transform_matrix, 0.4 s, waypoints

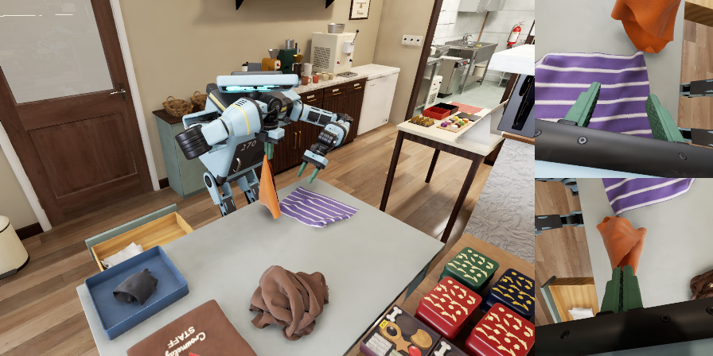R 361 -160 1119, -1 0 -100, 99 12 -1, 2. L 391 46 944, -4 -64 -77, -100 7 0, 60. Base. Camera 1114 -904 1649, -61 60 -51, 70 72 0
right matrix: -0.123 0.992 -0.011 0.361 0.992 0.123 0.004 -0.160 0.006 -0.011 -1.000 1.119; gripper: 0.002
left matrix: -0.051 -0.998 -0.042 0.391 -0.764 0.066 -0.642 0.046 0.643 0.000 -0.766 0.944; gripper: 0.060
base: 0.000 0.000 0.000

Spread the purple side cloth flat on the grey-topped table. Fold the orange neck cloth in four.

right matrix: -0.123 0.992 -0.010 0.361 0.992 0.123 0.004 -0.168 0.005 -0.010 -1.000 1.101; gripper: 0.003
left matrix: -0.051 -0.998 -0.042 0.391 -0.764 0.066 -0.641 0.046 0.643 0.000 -0.766 0.944
